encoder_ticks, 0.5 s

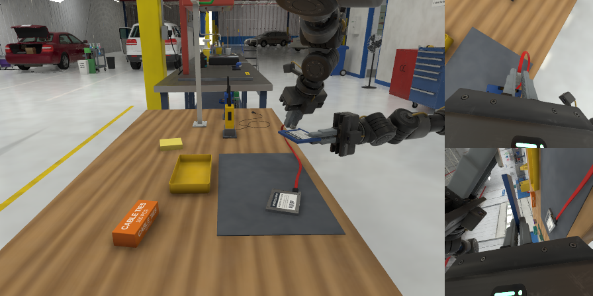R joints 32 18 -62 94 -7 -1 -54, 536 97 110, 44 90 -1, 0 0 -100, 6. L joints 96 15 -111 93 -49 -20 -41, 636 52 125, 48 -23 -85, -44 -90 0, 13. Torso joints 741. Camera 169 800 362, 67 -66 -34, -71 -71 -1
2409,2253,1347,3117,1971,2041,1439,6,3138,2218,782,3105,1486,1816,1579,13,741

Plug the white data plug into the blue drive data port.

2409,2253,1347,3117,1971,2041,1438,1,3132,2234,782,3131,1500,1786,1583,0,741
